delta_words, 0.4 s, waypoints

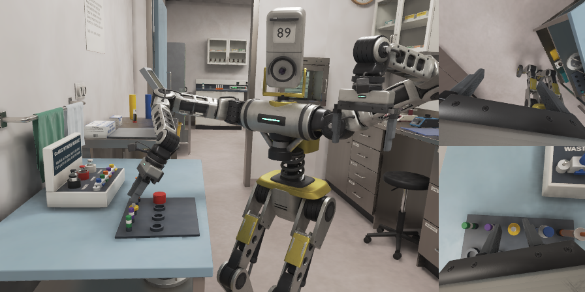R -265 395 1037, -51 84 -20, -38 0 93, 44. L 338 150 789, 0 100 0, -74 0 68, 110. Base. Camera 1268, 1 21 98, 100 -3 0

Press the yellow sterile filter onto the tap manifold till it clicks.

R right 1 down 12 tipaway 0 L right 0 B500500500
